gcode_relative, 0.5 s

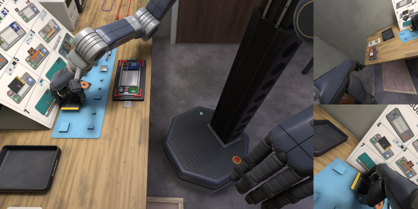R 601 -116 873, 0 0 -100, 89 -45 0, 34, tips 15 13 124, 15 80 125, 6 44 65, -10 41 58, -21 40 52. L 334 359 1116, 0 0 -100, -100 0 0, 96, tips 15 12 123, 21 -106 124, 4 -106 125, -13 -107 122, -28 -104 102. Base. Camera 536 389 1420, -26 -53 -81, -89 45 -1

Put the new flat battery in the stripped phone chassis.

T1 G91 G1 X-28.8 Y-1.8 Z21.4 A-0.2 B0.1 C24.1 S19.5
T1 M100 (middle) 0.0 1.0 -1.5
T1 M100 (ring) -0.4 1.0 -1.1
T1 M100 (little) -0.3 1.0 -0.7
